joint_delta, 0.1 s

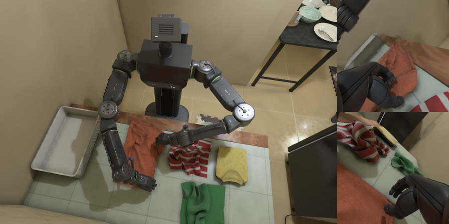R joints 86 8 -95 40 126 -61 -62, 641 5 897, 0 3 -100, 13 99 2, 23, tips 13 24 104, 18 59 105, 4 60 105, -11 60 102, -23 62 92. L joints 93 45 -105 114 112 -45 -42, 413 52 900, 0 -3 -100, 14 99 -3, 34, tips 13 -16 105, 18 -63 105, 3 -63 105, -11 -63 102, -23 -64 92. Torso joints 676. Base. Camera 750 102 1909, -46 -5 -89, -15 99 2

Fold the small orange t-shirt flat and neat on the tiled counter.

R492494502488498502492505t499495501i500501501m500499501r500500500l500500500 L491500496498493506496501t500500500m500500500r500500500l500500500
